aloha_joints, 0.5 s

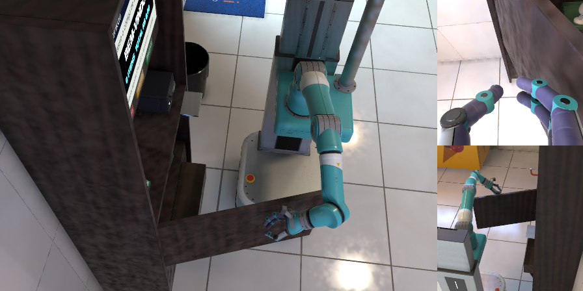R joints -8 69 43 156 -95 53, 609 -106 867, 5 -78 -62, -100 -1 -6, 13, tips 0 -15 122, 10 13 123, -10 13 123. Torso joints 489. Camera 1223 -217 2234, -55 -5 -83, -12 99 2
[-0.132, 1.207, 0.751, 2.725, -1.664, 0.929, 0.13, 0.000, -0.015, 0.122, 0.010, 0.013, 0.123, -0.010, 0.013, 0.123, 0.489]

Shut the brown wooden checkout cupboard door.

[-0.107, 1.105, 1.006, 2.717, -1.608, 1.043, 0.13, 0.000, -0.015, 0.122, 0.010, 0.013, 0.123, -0.010, 0.013, 0.123, 0.489]
